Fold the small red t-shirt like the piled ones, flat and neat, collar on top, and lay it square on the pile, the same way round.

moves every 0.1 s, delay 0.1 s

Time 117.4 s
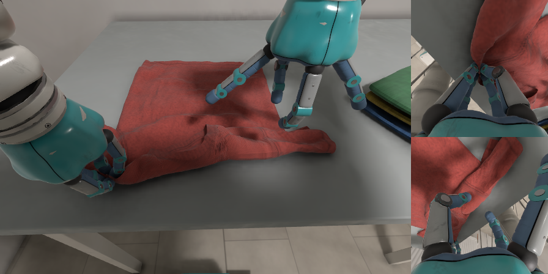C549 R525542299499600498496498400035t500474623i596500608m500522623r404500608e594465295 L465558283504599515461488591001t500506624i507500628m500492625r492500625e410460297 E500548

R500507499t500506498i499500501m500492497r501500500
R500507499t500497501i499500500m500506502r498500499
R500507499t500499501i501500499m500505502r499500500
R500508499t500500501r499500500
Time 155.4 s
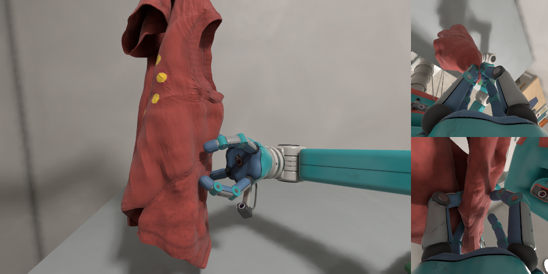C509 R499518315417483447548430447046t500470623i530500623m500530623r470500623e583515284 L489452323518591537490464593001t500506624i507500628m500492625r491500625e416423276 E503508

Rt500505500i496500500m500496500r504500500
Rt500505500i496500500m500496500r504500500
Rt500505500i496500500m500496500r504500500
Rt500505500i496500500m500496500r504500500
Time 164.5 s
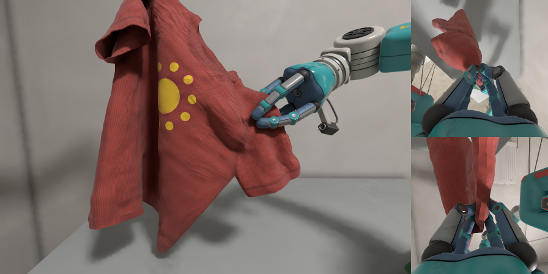C509 R523502324417551479481438424000t500497623i510500626m500509627r494500624e612478279 L476453332517593532464476590001t500506624i507500628m500492625r491500625e409426277 E503508

R512483504505505488500 L494504504498495498500
R511483505505506488500 L494504504498495498500
R510483504505506488500 L495503503498496499500
R510483504505505488500 L495504503498496499500
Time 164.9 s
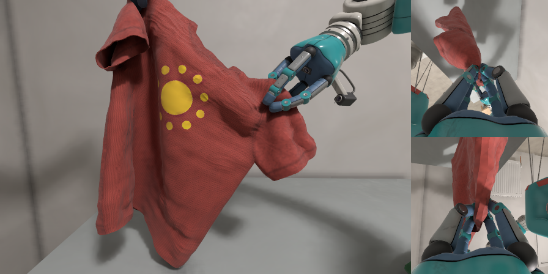C509 R528496326426567490464449422000t500497623i510500626m500509627r494500624e613467277 L473455334517594530457480588001t500506624i507500628m500492625r491500625e408427278 E503508

R509482504505505489500 L496505502498495498500
R509482505505505489500 L496505503499495498500
R508482505505505488500 L497504503499496498500
R508483504505505488500e492475495 L497504503498496499500
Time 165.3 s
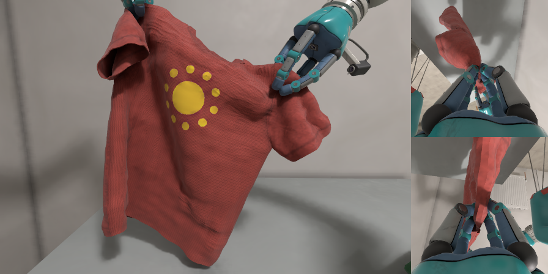C509 R532490328436577499452460422000t500497623i510500626m500509627r494500624e612457275 L471458335518594529451483586001t500506624i507500628m500492625r491500625e407429278 E503508

R507483504505505489500 L498505502498495499500
R506483504504505490500 L499505502498496498500
R505484504504505490500 L499505502499496498500
R505484504504504490500 L498505503499496499500
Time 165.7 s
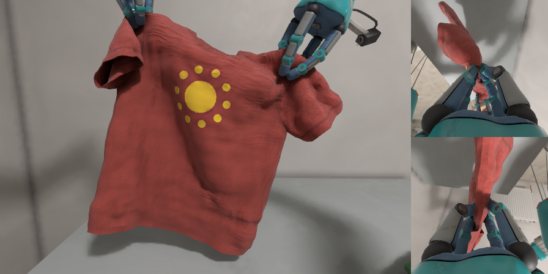C509 R535483331452587510440475424000t500497623i510500626m500509627r495500624e608447273 L471461337518594527445487583001t500506624i507500628m500492625r491500625e406430279 E503508

R504484503504504490500 L499505502498496499500
R504486503504504491500 L500504501498496499500
R504487503504504491500 L500504501499497499500
R503486503504504492500 L500503502499497499500
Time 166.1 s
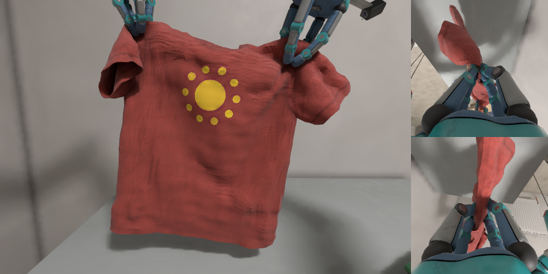C509 R538477333466592517432488427000t500497623i510500626m500509627r494500624e604441272 L470463338518595526440490579001t500506624i507500628m500492625r491500625e406431280 E503508

R502487502503503493500 L500503501499497499500
R502488502503503493500 L501503501499497499500
R502489502503503493500 L501503501499498499500
R501490502503502494500 L500502501499498499500e501499499
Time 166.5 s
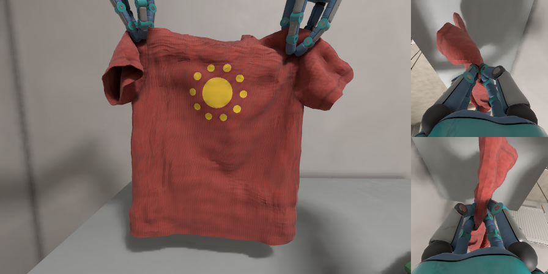C509 R539473335475594522429498430000t500497623i510500626m500509627r494500624e600436271 L471465339518595525437491577001t500506624i507500628m500492625r491500625e407432281 E503508

R501492501502502495500 L500502500499498499500
R502492501502502496500 L501501500499498499500
hold
hold
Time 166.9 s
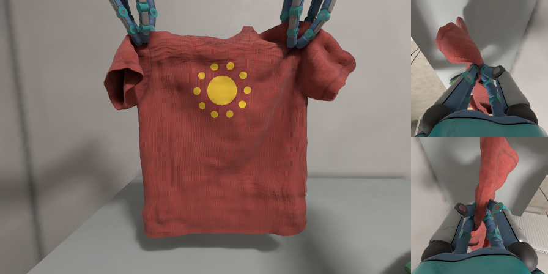C509 R540469336484595526426506433000t500497623i510500626m500509627r494500624e597433271 L471467340519595524435494576001t500506624i507500628m500492625r491500625e407432281 E503508

hold
hold
hold
R499499498
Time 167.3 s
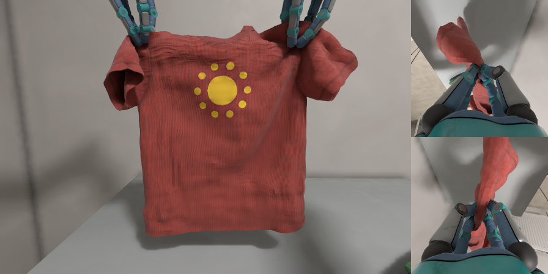C509 R540470336484595526426506433000t500497623i510500626m500509627r494500624e597433271 L471467340519595524435494576001t500506624i507500628m500492625r491500625e407432281 E503508

hold
hold
hold
hold
hold
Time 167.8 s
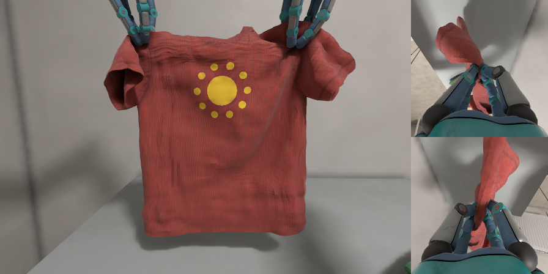C509 R540470336484595526426506433000t500497623i510500626m500509627r494500624e597433271 L471467340519595524435494576001t500506624i507500628m500492625r491500625e407432281 E503508

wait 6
R501499500501499498500 L499499500502505503500
R501499501501498497500 L499499501503511507500
R501499502501498496500 L499499502503513508500
R502499502501498496500 L499499502502513508500
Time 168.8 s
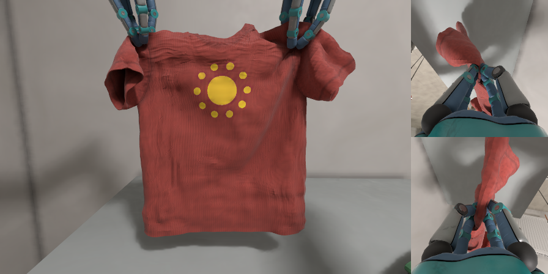C509 R540470337486595527428509431000t500497623i510500626m500509627r494500624e596433271 L471467341516595525444488582001t500506624i507500628m500492625r491500625e408432281 E503508

R502499502501498496500 L499500502503513508500
R502500502501498496500 L499500502503513508500
R502500502501497496500 L499499502503513508500
R502499502502497497500 L499499502503513508500
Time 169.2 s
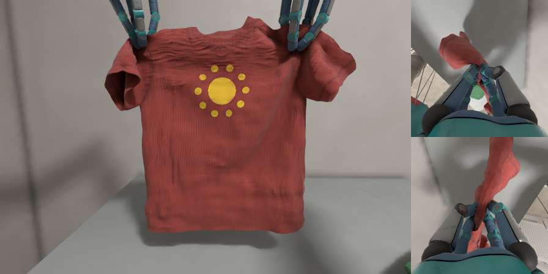C509 R541470338491596528431514429000t500497623i510500626m500509627r494500624e594433272 L470467342509596527463478590001t500506624i507500628m500492625r491500625e411432283 E503508

R501499502502498497500 L498499502503513508500
R502499501501498496500 L498499501503513508500
R502500501501497496500 L498499501503513508500
R502500502501497496500 L499500502503514508500
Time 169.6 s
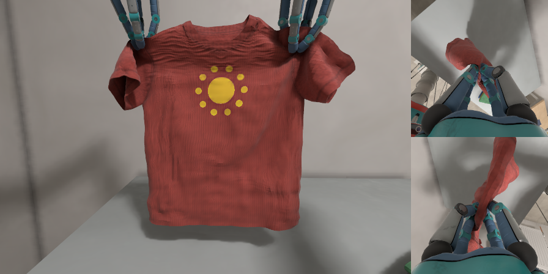C509 R542471339495596529435519427000t500497623i510500626m500509627r494500624e593433273 L469468344504595530484471594001t500506624i507500628m500492625r491500625e412432283 E503508

R502500502501498496500 L499500502503513508500
R502499502501498497500 L498499502502512507500
R501499501501499498500 L498498501502508504500
L499498500501503502500
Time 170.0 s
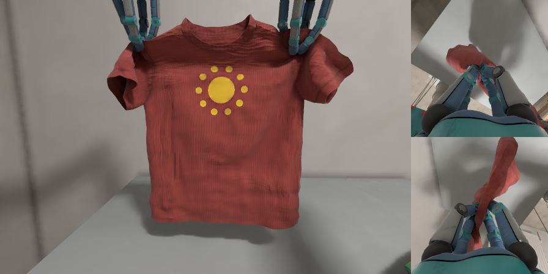C509 R542471341498595530438522425000t500497623i510500626m500509627r494500624e592433273 L469468345500594533505467594001t500506624i507500628m500492625r491500625e413432284 E503508

L499499499
hold
hold
hold
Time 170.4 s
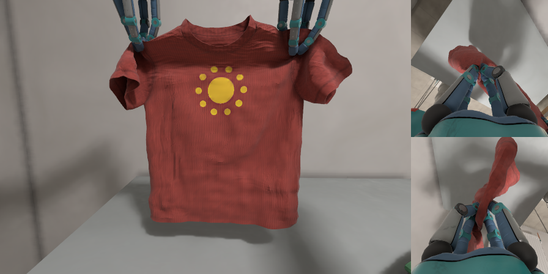C509 R542471341498595530438523425000t500497622i510500626m500509627r494500624e591433273 L469468345499594534506467594001t500506624i506500628m500492625r491500625e414432284 E503508

hold
hold
hold
hold
hold
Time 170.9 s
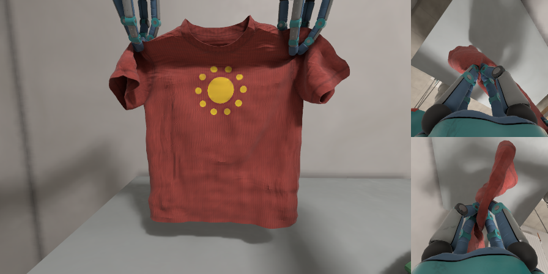C509 R542471341498595530438523425000t500497622i510500626m500509627r494500624e591433273 L469468345499594534506467594001t500506624i506500628m500492625r491500625e414432284 E503508

hold
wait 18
R500498502502500498500 L500498502502495498500
R500498506504499497500 L500499506503492496500
R500499509504499496500 L500499509504490496500
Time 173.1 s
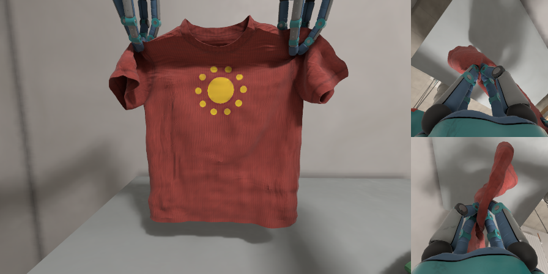C509 R542471341499595531438524425000t500497622i510500626m500508627r494500624e591433273 L469468346499594535504466594001t500506624i506500628m500492625r491500625e414432284 E503508

R500499510504500496500 L500500510504490496500
R500498511505500496500 L501499511504490496500
R500498512505500496500 L501500512504491496500
R501499514506500498500 L501500515506494498500
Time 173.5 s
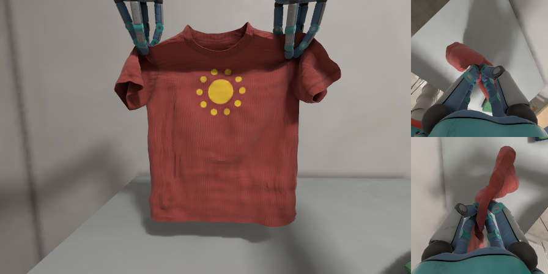C509 R542471346504593536440531426000t500497622i510500626m500508627r494500624e588433274 L470468350500592539491461592001t500506624i506500628m500492625r491500625e415433284 E503508

R501499517508500499500 L500500517507497499500
R501499520509500499500 L500500519508499499500
R501500522508500499500 L501500521509500499500
R502500524508500500500 L501500524509501500500
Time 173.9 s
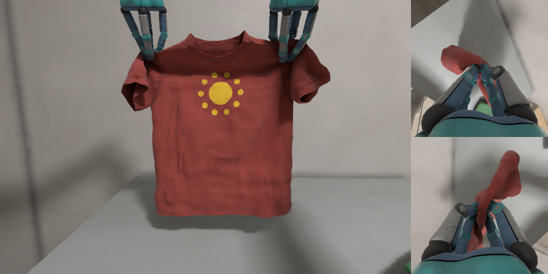C509 R542471354507588547441541430000t500497622i510500626m500508627r494500624e586434276 L470469358500588548482453586001t500506624i506500628m500492625r491500625e416434286 E503508

R502501525509499500500 L501500526508500500500
R502501526509500499500 L501501526508500500500
R502501526509500499500 L501501526509500500500
R501500525509500499500 L500501525509500499500
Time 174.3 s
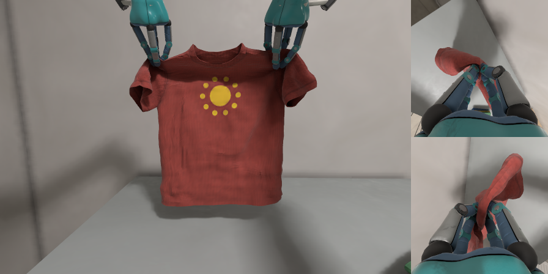C509 R543472364507583556442548435000t500497622i510500626m500508627r494500624e583437279 L471470368500582557482444581001t500506624i506500628m500492625r491500625e420437288 E503508

R502501523509500500500 L501501524509500499500
R502501521508500500500 L501500521509500500500
R501501519508500500500 L501501519508500500500
R501501517508500499500 L500501517507500499500
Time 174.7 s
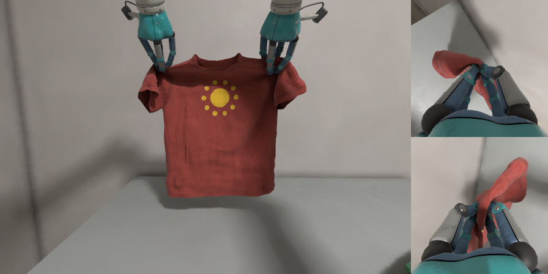C509 R544473377507575566442557442000t500497622i510500626m500508627r494500624e580441282 L472471381501574568482433572001t500506624i506500628m500492625r491500625e423441291 E503508

R501501515507500499500 L500501515506500499500
R501501515506500500500 L500501515506500500500
R501502515505500500500 L500502515506500500500
R501502514505500500500 L501502514506500500500
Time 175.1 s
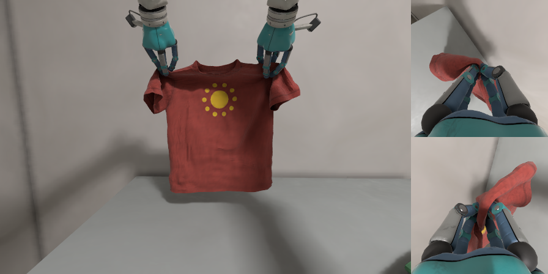C509 R544474384508568573443563448000t500497622i510500626m500508627r494500624e577444284 L472472388501567574481427566001t500506624i506500628m500492625r491500625e426444293 E503508

R501502512505500500500 L501502513505500500500
R501502510506500500500 L500503510505500500500
R501503509506500499500 L500504508506501500500e501501501
R500504506505500499500 L500503506506500500500e499501500
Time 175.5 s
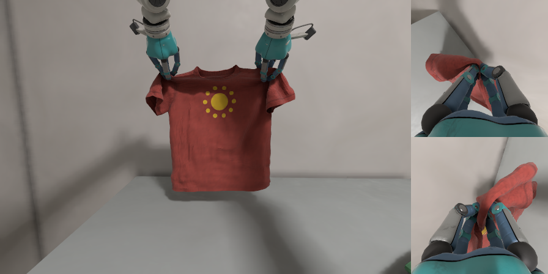C509 R545476390508562578442567453000t500497622i510500626m500508627r494500624e575448286 L472474395501561579481423561001t500506624i506500628m500492625r491500625e429448294 E503508

R500504503505500500500 L500503503505500499500e498502501
R501505500 L500505501
R501506499 L499505499
R500507499 L500508498
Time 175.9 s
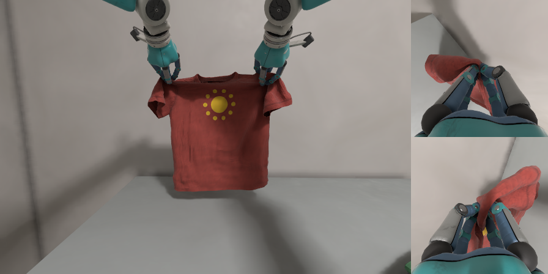C509 R545479393508557582443570457000t500497622i510500626m500508627r494500624e576449286 L473476397502556583481419555001t500506624i506500628m500492625r491500625e428448295 E503508

R500509498 L499510498
R500511498499500500500e500501501 L500510499499500500500
R501511498 L500510498
R500510498 L500510497
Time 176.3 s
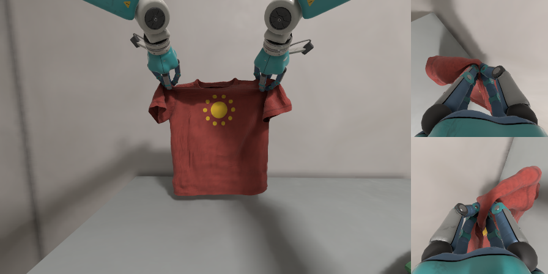C509 R545483393508557582443570457000t500497622i510500626m500509627r494500625e577450287 L472480397502556583481419555001t500506624i506500628m500492625r491500625e427449295 E503508

R500510497499500500500 L499510497
R500509495498500500500 L499509495498500501500
R500509491497500500500 L499510491497500501500
R501509486496500500500 L499509486496500500500
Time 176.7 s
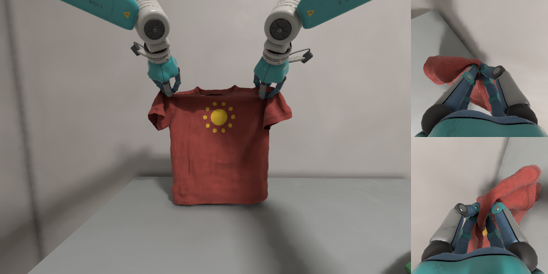C509 R545489392508559580443569455000t500497622i510500626m500509627r494500624e577451287 L472486396502558582481420557001t500506624i506500628m500492625r491500625e426451296 E503508

R500509481496500500500 L498509481496500500500
R500509479496500500500 L498509479496500500500
R500510478496500500500 L499510478496500500500
R500512478495500500500 L499511478495500500500
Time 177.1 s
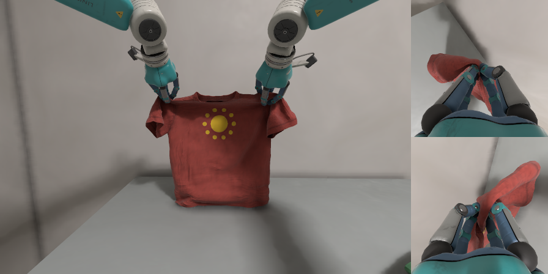C509 R544494385508563577443566451000t500497622i510500626m500508627r494500624e582450286 L472491389502562578481424562001t500506624i506500628m500492625r491500625e422449295 E503508

R500513478494501500500 L498512477494500500500
R499513476493501500500 L498513476494500501500
R499514475493500500500 L498513474494500501500
R499515473493500501500e508495495 L499514473494500500500
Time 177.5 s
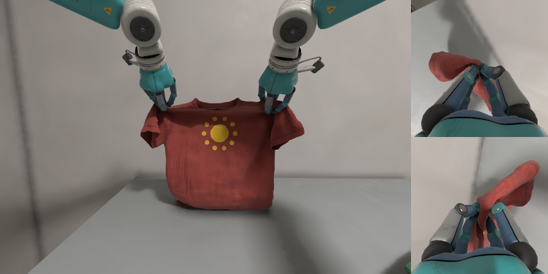C509 R544500375508570571443562446000t500497622i510500626m500509627r494500624e586448284 L471497379502569573482429568001t500506624i506500628m500492625r491500625e417448293 E503508

R500516473493500501500 L499515473493499500500e493496496
R499515473494500500500 L498516473493499501500e494496497
R499516473494500500500 L498515472493500501500e493497497
R499516472493500500500 L498516472493500500500e492499497
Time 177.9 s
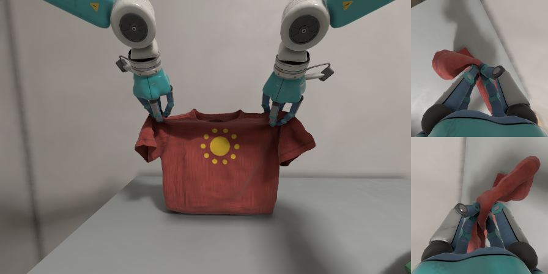C509 R543507364507576564442556440000t500497622i510500626m500509627r494500624e589446282 L471504368501575566482435574001t500506624i506500628m500492625r491500625e413446292 E503508

R499517472493501500500 L498517472494500500500e492500498
R498517472493501500500 L497517472494500501500e493500498
R498518471493500500500 L497518471493500501500
R498519471493500500500 L497518470493500500500
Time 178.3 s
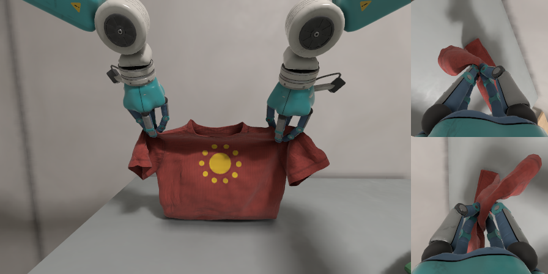C509 R542515352507582557442550436000t500497622i510500626m500508627r494500624e592446281 L470512356500581559482442580001t500506624i506500628m500492625r491500625e410446291 E503508

R497518471493500501500 L496518471493500500500
R496518471493500501500 L495518471493500501500
R496518472494500500500 L496519472493500501500
R497518473494500500500 L496518473493500500500
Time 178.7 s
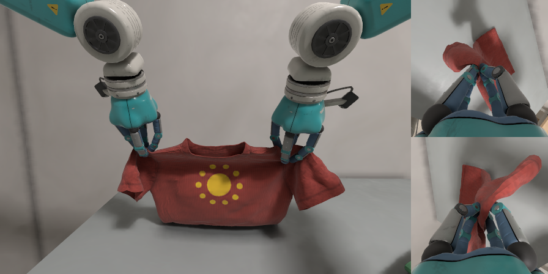C509 R541523340506587548442542431000t500497622i510500626m500509627r494500625e594447281 L468521344500586550483451585001t500506624i506500628m500492625r491500625e407447290 E503508

R497518475493500500500 L495518474494500500500e496502500
R496516476495500500500 L495517476495500500500
R495516477497500500500 L495516477496500501500
R495516478497500500500e495504503 L494517477
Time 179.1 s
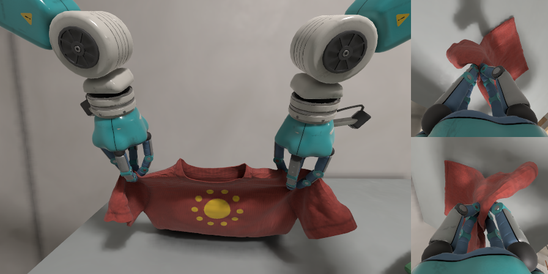C509 R539532329506591541442536427000t500497622i510500626m500509627r494500625e594450282 L466530333500590543483458589001t500506624i506500628m500492625r491500625e405449290 E503508

R494515479497500500500e494502503 L494517478498500500500
R493514479498500500500 L493516479497500500500
R493514480498501500500 L492515480497499500500
R493515482498501500500 L492516481498499500500
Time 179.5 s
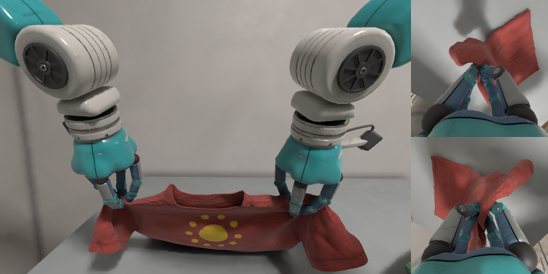C509 R536539320505593537442533426000t500498622i510500626m500509627r494500625e592451284 L464537324500592539483461591001t500506624i506500628m500492625r491500625e403451291 E503508

R493513483498500500500 L492515483498500500500
R496507489 L494509489
R498501496499500500500
R500499499
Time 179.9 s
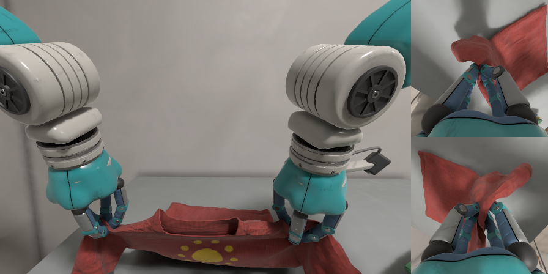C509 R533545313505593535441531425000t500497622i510500626m500509627r494500625e589454286 L461544317500593537483464592001t500506624i506500628m500492625r491500625e400455291 E503508

hold
hold
E500505
E498526
E496557
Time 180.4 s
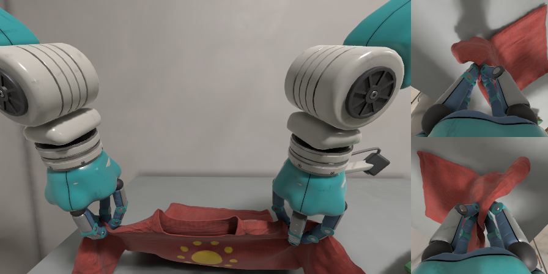C509 R533545313505594534441531425000t500497622i510500626m500509627r494500625e589454286 L461544317500593537483464592001t500506624i506500628m500492625r491500625e400455291 E503508

E493590
E491611
E491616
E492602
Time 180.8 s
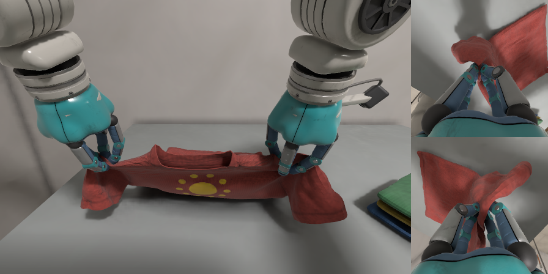C523 R531539314505594535443531424000t500497622i510500626m500509627r494500625e588449287 L459538316499593537481464591001t500506624i506500628m500492625r491500625e399449289 E502523

E495571
hold
hold
hold
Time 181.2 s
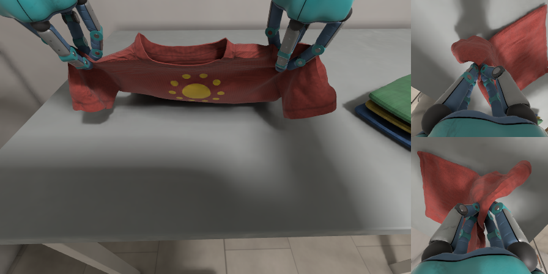C548 R528529317504594535445531422000t500498622i510500626m500509627r494500625e586439293 L456528317498593537478464591001t500506624i506500628m500492625r491500625e397439288 E500547

hold
hold
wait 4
R496503493 L496506492500499500500e501503501
R492507487 L493514485499498500500e496506501
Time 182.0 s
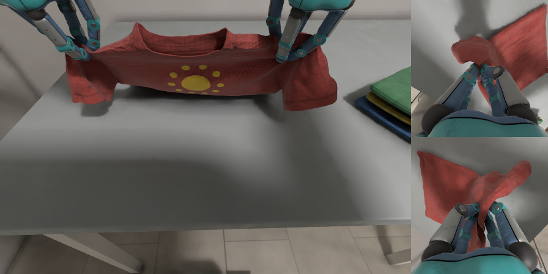C549 R528529318503594535445531422000t500497622i510500626m500509627r494500625e586439293 L456528317497593537478464590001t500506624i506500628m500492625r491500625e397439288 E500548

R492508485 L492517482499497499500e497512502
R494506486 L494516483500497499500e495513502
R497505486 L497515484500497499500e497514503
R499504487 L499515484500497499500e500514504
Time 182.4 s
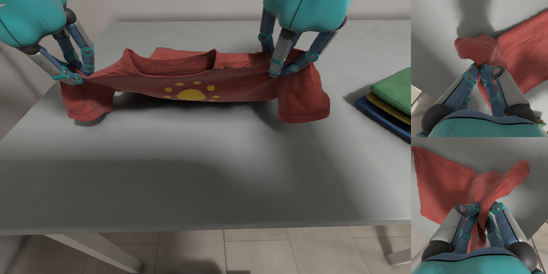C549 R525532312503594535445531422000t500497622i510500626m500509627r494500625e582441295 L453535311497593536474464590001t500506624i506500628m500492625r491500625e396443289 E500548

R501501488 L501514486e505512506
R504500489 L504514486499499500500
R507500489499500500500 L508513487
R510500489 L510513487499500500500
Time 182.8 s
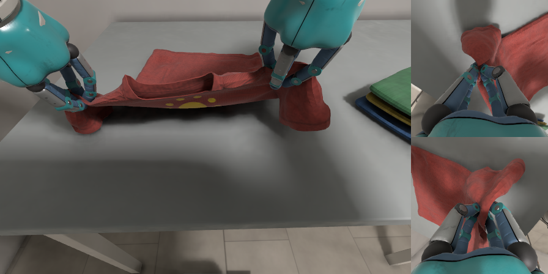C549 R525534307503594535445531422000t500497622i510500626m500509627r494500625e581442295 L453542305497593536471465589001t500506624i506500628m500492625r491500625e397449291 E500548

R511499490499500500500 L512511488
R512500490 L513511488499500500500
R515500490499500499500 L516511488
R517501490e512498496 L519510489499500500500e522514509
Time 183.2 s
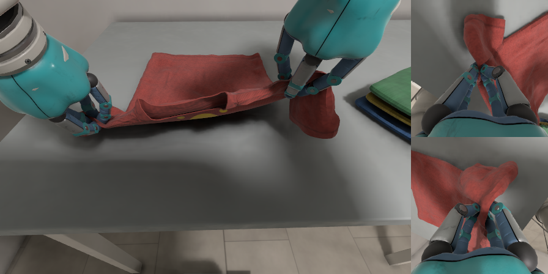C549 R530535303503594534445530422000t500497622i510500626m500509627r494500625e585442294 L458548300497594535471466589001t500506624i506500628m500492625r491500625e403456294 E500548

R519502490499500500500e515498495 L521509489e525513508
R519502489 L522509489499500500500e525514507
R517502489499500500500 L518508489e522513505
R514504490 L513507490499500500500
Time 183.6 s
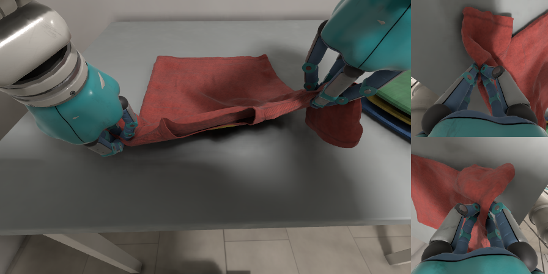C549 R537536299503595532446529421000t500497622i510500626m500509627r494500625e592441292 L467552295497594534471467590001t500506624i506500628m500492625r491500625e413462298 E500548

R509507490 L506505491
R505509491499500500500 L501504491499500500500
R503513491 L499503492
R502515491 L498502493499500500500
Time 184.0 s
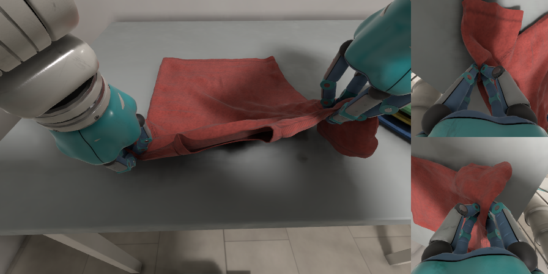C549 R541538295503595532446528421000t500497622i510500626m500509627r494500625e595444292 L471555292497594533471468590001t500506624i506500628m500492625r491500625e417466299 E500548

R502516491499500499500 L498502494
R501515492 L497502494
R499514493499500500500 L496501494499500500500
R497512493e502523502 L495501495
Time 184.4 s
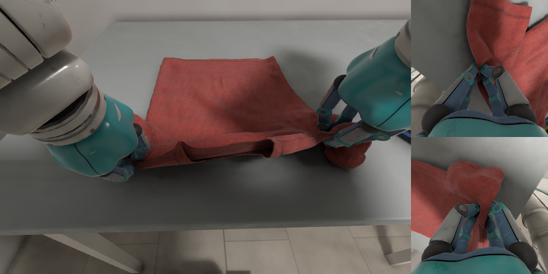C549 R542546292504595530446527420000t500497622i510500626m500509627r494500625e594451294 L470557289497595532471469591001t500506624i506500628m500492625r491500625e417467299 E500548

R495511494 L494501495499499500500
R494511494499500500500 L493500495499499501500
R493509495 L492499496499500501500
R493508495 L492500496
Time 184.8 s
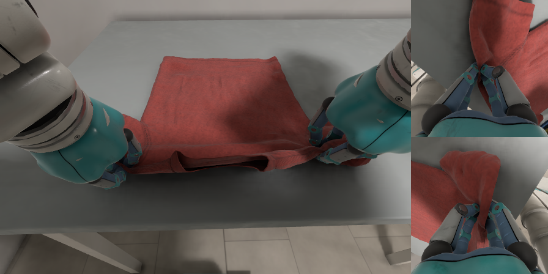C549 R540551289503596529445526420000t500497622i510500626m500509627r494500625e593459295 L468557287497595530471470591001t500506624i506500628m500492625r491500625e415468298 E500548

R494507496 L493500497499500500500
R495506496499500500500e499513501 L494499497e496497499
R496505496e502516499 L495499497499500500500
R496505497499500500500e501515499 L495499497499500500500
